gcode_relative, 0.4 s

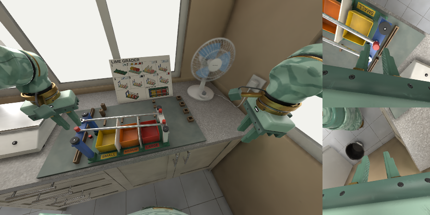R 329 -255 234, 1 0 -100, 99 -14 1, 31. L 348 332 223, 0 0 -100, -47 88 -1, 26. Base. Camera 127 4 534, 72 3 -69, 4 -100 0

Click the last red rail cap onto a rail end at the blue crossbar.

T2 G91 G1 X23.0 Y21.6 Z12.7 A-2.9 B-4.1 C-35.0 S26.7
